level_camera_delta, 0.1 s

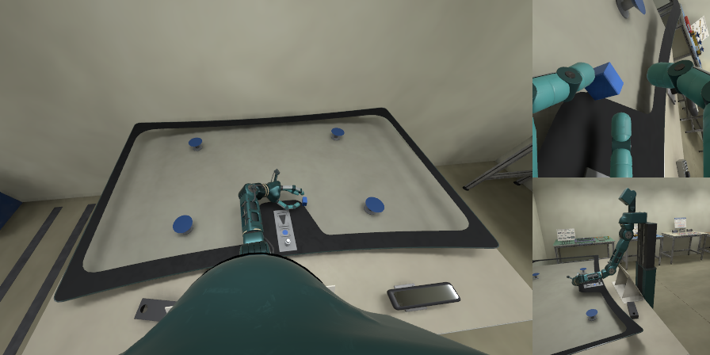R 145 702 426, 96 26 -8, 6 -49 -87, 50, tips 0 -34 153, 29 17 153, -29 17 153. Base. Camera 791, 0 79 61, 100 0 0

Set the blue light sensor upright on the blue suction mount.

R490491501500500500499i500500500m500500500 B500500500
